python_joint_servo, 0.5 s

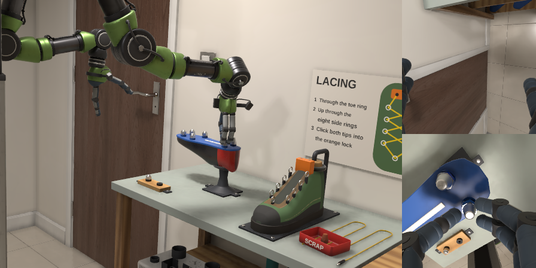R joints -1 22 65 39 -77 101, 612 -145 969, -1 0 -100, -27 -96 1, 16, tips 0 -18 145, 12 15 146, -12 15 146. L joints 9 -24 126 0 -110 0, 362 263 1037, 53 8 -85, -84 -13 -53, 126, tips 0 75 145, 12 -74 147, -12 -74 147. Torso joints 845. Base. Camera -214 -1496 1287, 47 86 -19, 88 -47 6
right.servo_j([-0.017, 0.381, 1.126, 0.682, -1.342, 1.759])
right.gripper.move(0.016)
right.move_thumb(0.000, -0.018, 0.145)
right.move_index(0.012, 0.015, 0.146)
right.move_middle(-0.012, 0.015, 0.146)
left.servo_j([0.152, -0.419, 2.201, 0.002, -1.918, -0.002])
left.gripper.move(0.126)
left.move_thumb(0.000, 0.075, 0.145)
left.move_index(0.012, -0.074, 0.147)
left.move_middle(-0.012, -0.074, 0.147)
torso.move(0.845)
base.move(0.000, 0.000, 0.000)

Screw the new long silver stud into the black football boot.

right.servo_j([-0.041, 0.611, 0.759, 0.548, -1.790, 0.939])
right.gripper.move(0.023)
right.move_thumb(0.000, -0.021, 0.145)
right.move_index(0.012, 0.019, 0.147)
right.move_middle(-0.012, 0.019, 0.146)
left.servo_j([0.152, -0.421, 2.203, 0.002, -1.917, -0.002])
